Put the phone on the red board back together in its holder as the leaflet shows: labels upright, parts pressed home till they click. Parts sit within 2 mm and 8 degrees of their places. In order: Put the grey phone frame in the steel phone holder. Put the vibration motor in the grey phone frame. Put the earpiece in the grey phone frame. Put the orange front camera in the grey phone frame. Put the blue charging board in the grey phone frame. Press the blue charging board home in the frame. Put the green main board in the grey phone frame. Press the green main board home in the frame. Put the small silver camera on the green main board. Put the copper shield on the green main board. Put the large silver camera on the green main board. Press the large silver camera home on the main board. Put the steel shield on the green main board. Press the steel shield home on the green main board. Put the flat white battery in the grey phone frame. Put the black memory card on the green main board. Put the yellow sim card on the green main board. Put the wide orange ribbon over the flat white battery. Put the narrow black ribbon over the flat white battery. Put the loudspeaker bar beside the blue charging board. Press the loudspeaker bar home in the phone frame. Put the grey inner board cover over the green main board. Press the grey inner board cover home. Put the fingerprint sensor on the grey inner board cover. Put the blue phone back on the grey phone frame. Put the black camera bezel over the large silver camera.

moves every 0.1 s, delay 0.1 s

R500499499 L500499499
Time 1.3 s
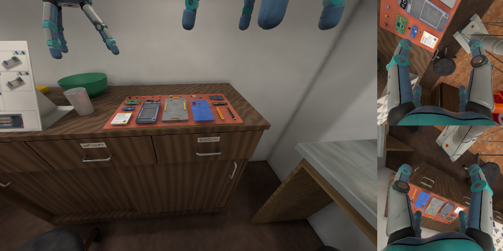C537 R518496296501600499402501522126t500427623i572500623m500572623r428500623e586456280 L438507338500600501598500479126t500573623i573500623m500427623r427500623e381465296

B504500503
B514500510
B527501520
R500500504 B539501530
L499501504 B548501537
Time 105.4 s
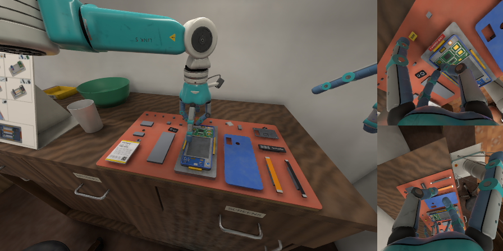C537 R568526285500600500403500474016t500485623i596500609m500515623r404500609e629474248 L504557330500600501598501481005t500510622i576500622m500492622r421500620e435495308

L504507494r502500501
L501503498
hold
hold
hold
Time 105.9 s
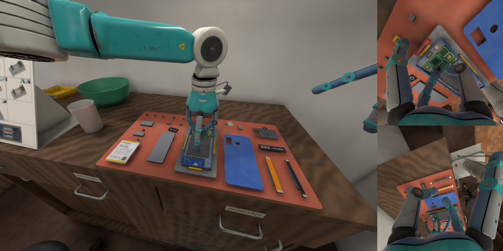C537 R568526285500600500403500474016t500485623i596500609m500515623r404500609e629474248 L507560327500600500598501481005t500510622i575500622m500492622r423500622e438497307

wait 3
L499499498500501497500
L499500498499501495500
L499502499
L500504499
L500505499
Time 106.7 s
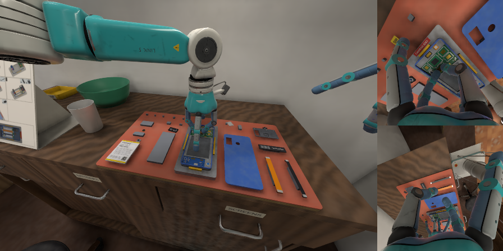C537 R568526285500600500403500474016t500485623i596500609m500515623r404500609e629474248 L507560326504600500598496480005t500510622i575500622m500492622r423500622e436498307

L500505499
L500507499
L500510499
hold
hold
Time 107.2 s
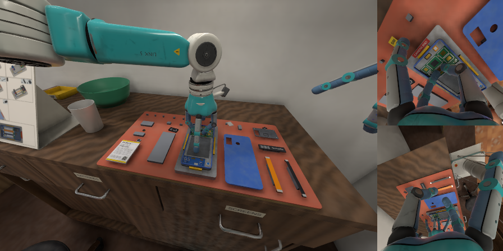C537 R568526285500600500403500474016t500485623i596500609m500515623r404500609e629474248 L507562327504600500598496480006t500510622i575500622m500491621r423500622e436499307

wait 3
L499504499t500492496i502500499m500512494r499500499
L499500499t500497498i510500495m500505497r491500495
L500499499t500503500i514500492m500497501r485500491
L500498499t500505501i516500490m500493502r485500490
L500497499t500506501i513500491m500492502r489500492
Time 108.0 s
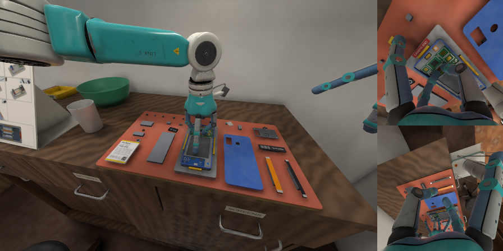C537 R568526285500600500403500474016t500485623i596500609m500515623r404500609e629474248 L507562326504600499598496480006t500511622i583500618m500491621r416500618e436499307

L500495499t500505502m500492503r493500494
L500491500t500501501
L499488500
L499487499i501500499m500499500
L499488499m500501499
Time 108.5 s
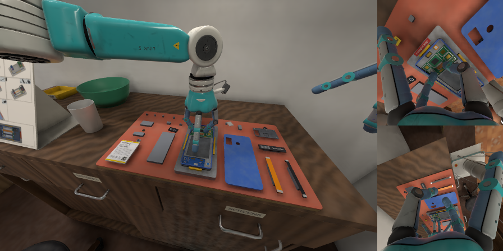C537 R568526285500600500403500474016t500485623i596500609m500515623r404500609e629474248 L507559326504600500598496480019t500516624i596500609m500483624r405500609e435497308

L500492499
hold
L500498499m500501500
hold
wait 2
L493495499500501500500t500497499i501500499m500503499
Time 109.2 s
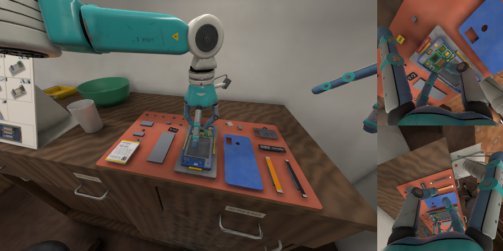C537 R568526285500600500403500474016t500485623i596500609m500515623r404500609e629474248 L507556326504600500598496480017t500515624i595500610m500485623r404500609e435496308

L484491499499502500500t500493497i499500500m500508496r502500502
L470491498498504501500t500497499i501500499m500502499r499500500
L457495496498506502500t500501500i503500497m500499501
L450498496498507502500t500503501i502500498
L447500496497508502500t500502501i503500497
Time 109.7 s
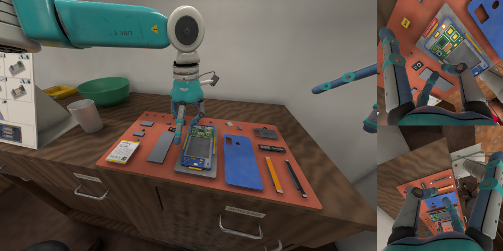C537 R568526285500600500403500474016t500485623i596500609m500515623r404500609e629474248 L495553326502600497597497474010t500512622i594500611m500488622r404500608e424494309

L447502496497508502500
L447503496498508503500
L452504497498507503500
L459506497498506502500
L473507498499504501500
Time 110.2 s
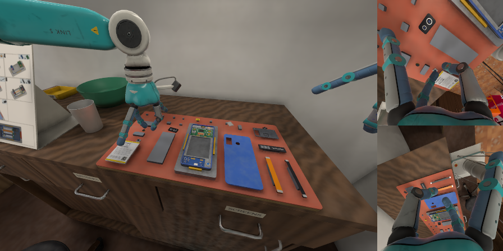C537 R568526285500600500403500474016t500485623i596500609m500515623r404500609e629474248 L467555324497600493592500461013t500514623i593500611m500487623r403500608e400491305

L485508498499502501500
L494504499
hold
hold
L500499499
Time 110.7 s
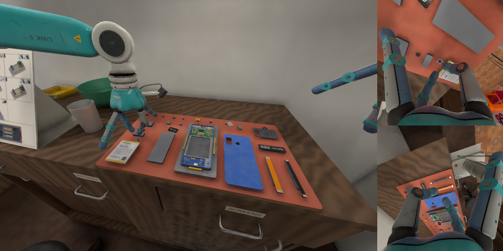C537 R568526285500600500403500474016t500485623i596500609m500515623r404500609e629474248 L458558323496600492590500457013t500514623i593500611m500487623r403500608e394491302

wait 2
L500509498
L499518497
L499518498
L499512499
L500506499
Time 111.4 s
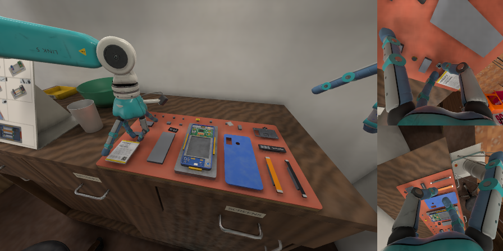C537 R568526285500600500403500474016t500485623i596500609m500515623r404500609e629474248 L458564323496600492590500457013t500514623i593500611m500487623r403500608e395494301

hold
hold
hold
Lt500495500i503500497m500504500
hold
Lt500495500m500505500
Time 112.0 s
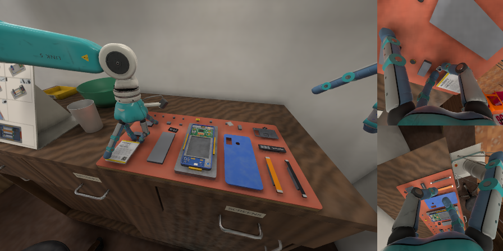C537 R568526285500600500403500474016t500485623i596500609m500515623r404500609e629474248 L458566323496600492590500457010t500511623i593500611m500488623r403500608e395495301

Lt500495500m500505500
Lt500498499m500503499
Lt500495496i502500498m500508495r503500502
Lt500495496i500500499r505500504
Lt500494497i499500501m500508496r505500504
Lt500495498i499500501m500508496r505500504
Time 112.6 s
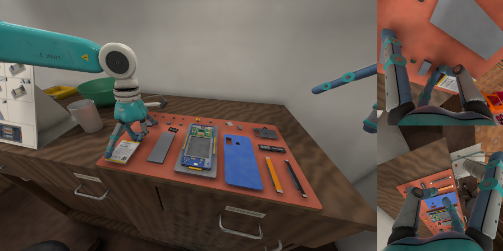C537 R568526285500600500403500474016t500485623i596500609m500515623r404500609e629474248 L458566323496600492590500457000t500506621i592500613m500493622r406500610e395495301

Lt500494497i499500501m500509495r505500504
Lt500493497i498500502m500511494r505500504
L500499499t500493496i496500503m500512493r506500504
L500497499
L500494499i497500502r506500504
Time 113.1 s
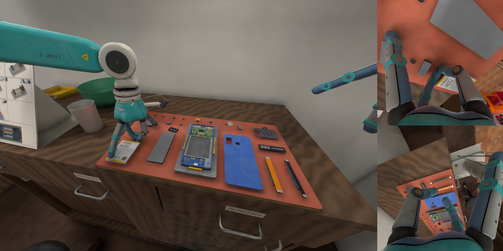C537 R568526285500600500403500474016t500485623i596500609m500515623r404500609e629474248 L458566323496600492590500457000t500505622i588500615m500492622r413500616e395495301

L501490500r506500503
L505486501501499500500
L512484502501498500500i498500501r504500502
L523484504501497500500i497500502r504500502
L535485506502494499500
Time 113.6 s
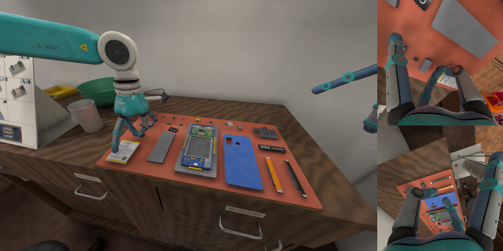C537 R568526285500600500403500474016t500485623i596500609m500515623r404500609e629474248 L461561323496600493591501458000t500506622i585500618m500493622r421500620e397493303

L543488507503493499500e535505510
L547491509503493499500
L549494509503492499500
L549497509503492499500
L544499508503493499500i501500499r501500500
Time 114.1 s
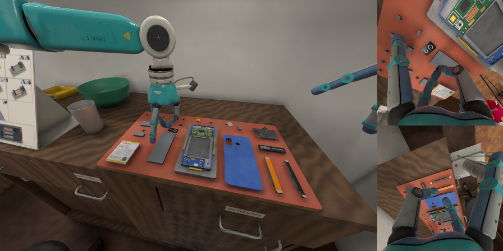C537 R568527285500600500403500474016t500485623i596500609m500515623r404500609e629474248 L484556328498600496595501470000t500506622i582500619m500493622r424500622e416495308

L538501507503494499500
L528504504502495499500
L516507502i498500501
L507506501501499499500
L502503500i496500502
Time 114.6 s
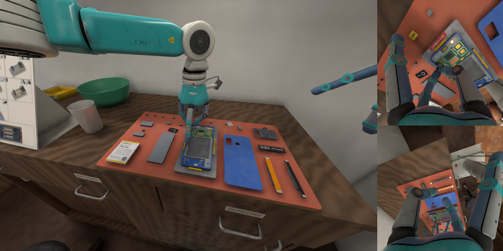C537 R568527285500600500403500474016t500485623i596500609m500515623r404500609e629474248 L502558332500600500598500480000t500506622i583500619m500493622r425500622e434496308

hold
hold
Li497500501
L499498499
hold
Li498500501
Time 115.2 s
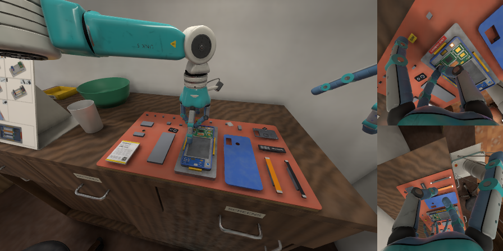C537 R568527285500600500403500474016t500485623i596500609m500515623r404500609e629474248 L502559332500600500598500480000t500506622i577500621m500493622r425500622e434497308

hold
hold
L500500499501502502500
L501501498501504503500
L501501498
L500502499500501501500
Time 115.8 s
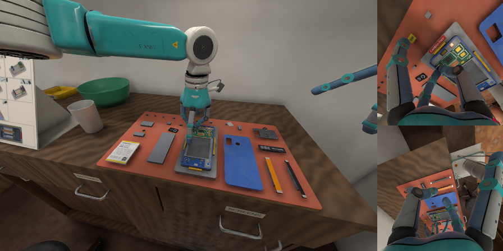C537 R568527285500600500403500474016t500485623i596500609m500515623r404500609e629474248 L503560332498600501597502477000t500506622i575500622m500493622r425500622e436496308

hold
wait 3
L500499499
hold
hold
Lt500494496i502500499m500511494r498500499
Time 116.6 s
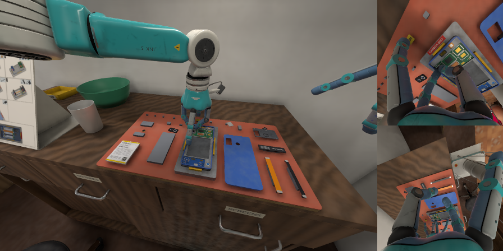C537 R568527285500600500403500474016t500485623i596500609m500515623r404500609e629474248 L503561332497600501597503477000t500506622i575500622m500493622r425500622e436497308

Lt500498498i510500495m500505497r490500495
Lt500505501i512500494m500496501r487500493
Lt500506502i514500491m500494502r484500490
Li510500493m500494502r487500491
hold
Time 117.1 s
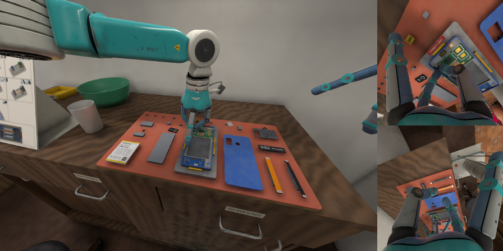C537 R568527285500600500403500474016t500485623i596500609m500515623r404500609e629474248 L503561332497600501597503477000t500507622i585500617m500494621r415500617e437497308

Li505500496r495500496
hold
L500496499i503500497
L500494499i503500497
L500492500
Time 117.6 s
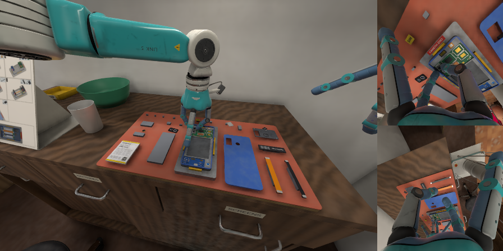C537 R568527285500600500403500474016t500485623i596500609m500515623r404500609e629474248 L503560332497600501597503477009t500511623i594500611m500489623r404500609e436496308

L499492500i502500498
L499493499
L500496499
Li502500498
hold
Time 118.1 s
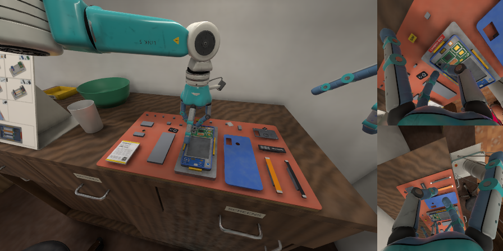C537 R568527285500600500403500474016t500485623i596500609m500515623r404500609e629474248 L502558332497600501597503477009t500511623i592500612m500489623r404500608e436495308

Li502500498
Li505500496
hold
L499501499500500499500t500497499m500503499
L499505500500500498500t500491495i501500499m500513493r502500502
L499508500499500498500t500497498i501500499m500505498r501500500
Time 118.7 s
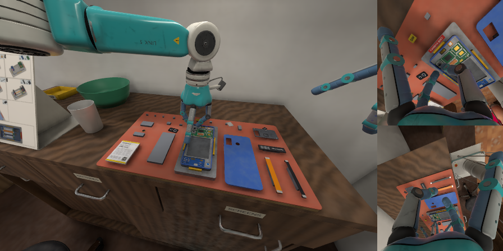C537 R568527285500600500403500474016t500485623i596500609m500515623r404500609e629474248 L503558332497600501597503477009t500511623i594500610m500489623r404500608e436495308

L499508500t500492495i499500501m500513492r502500502
L500508499500500499500t500502502i502500498m500497502r499500499
L500510499t500501501i499500500m500499501r501500500
L499510499t500499500m500503499
L499510499t500493496i498500502m500512493r502500502
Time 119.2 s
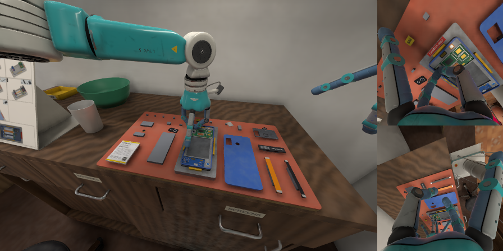C537 R568527285500600500403500474016t500485623i596500609m500515623r404500609e629474248 L503562332500600501597500476000t500505620i593500611m500495620r406500611e435497308

Lt500487491i498500502m500520485r502500502
Lt500487491i497500502m500521485r503500502
Lt500486491i496500503m500522484r504500503
Lm500522484r504500503
Li496500503m500522483r504500503
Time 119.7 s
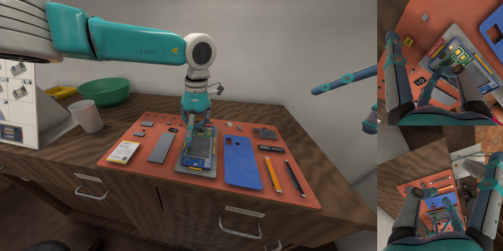C537 R568527285500600500403500474016t500485623i596500609m500515623r404500609e629474248 L503562332501600501597499476000t500503619i588500616m500496619r412500615e436498308

Lt500486490i498500501r502500501
hold
L497505499t500488492i501500499m500520486r498500499
L497499500t500496498i504500497m500510495r496500497
L497493500t500506503i510500493m500496502r491500493
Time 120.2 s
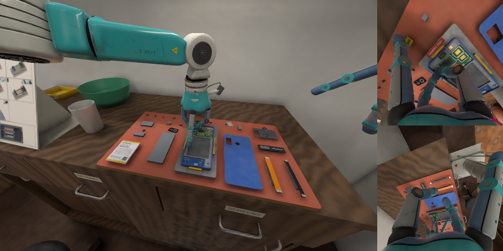C537 R568527285500600500403500474016t500485623i596500609m500515623r404500609e629474248 L503562332501600501597499476000t500503619i582500619m500496619r418500619e435498308

L498487499t500509504i515500488m500491504r487500490
L500483499i513500490m500492503r487500490
L500483499t500504501
L500487499r497500497
Li502500498r499500499
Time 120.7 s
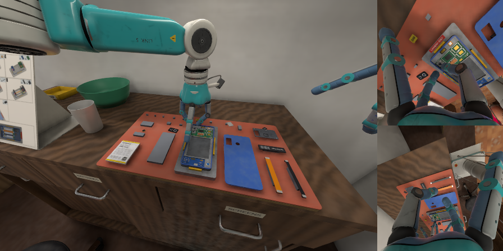C537 R568527285500600500403500474016t500485623i596500609m500515623r404500609e629474248 L502556332500600500597500477010t500512623i594500610m500488623r405500610e434495309

hold
Lr499500499
hold
hold
R498506503500503500500t500498500m500502500 L495492498t500509500m500491500
R494514509500508500500 L488485497t500517500m500483500
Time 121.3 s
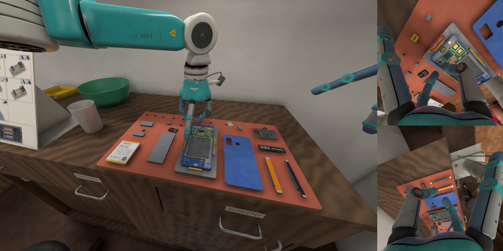C537 R568527286500600500403500475016t500485623i596500609m500515623r404500609e629474248 L502555332500600500597500477012t500513623i596500608m500487623r404500609e434494309

R487518522499517500500t500498500m500502500 L475482496500499500500t500521500m500478500
R482518534499527500500 L463483495e462495501
R478517542499533500500 L454484493e454498497
R476516545498535500500 L450484492500499500500m500496500e450495494
R476514546499536500500 L450485491
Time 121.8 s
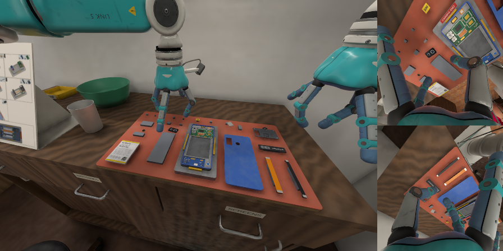C537 R559537302500600498402500518021t500483623i596500609m500517623r404500609e619482259 L485546329500600501597500477056t500535623i596500608m500465623r404500609e418491309

R476515546499537501500 L449486491499499501500
R476515546499537501500 L449487491499499501500
R476515546499537501500 L450487491499499500500
R476516545500536501500 L456489492
R477518544500535501500 L462490493500499500500
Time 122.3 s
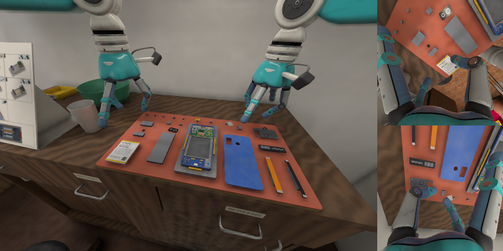C537 R546546328496600495436501577021t500483623i596500609m500517623r404500609e596488273 L458539325500600500598500479057t500535623i596500608m500465623r404500609e391485302

R480520539500530501500 L473493495
R484522531500524501500 L483495497
R491519518501515500500 L491497498
R496515507501506500500
R500508501
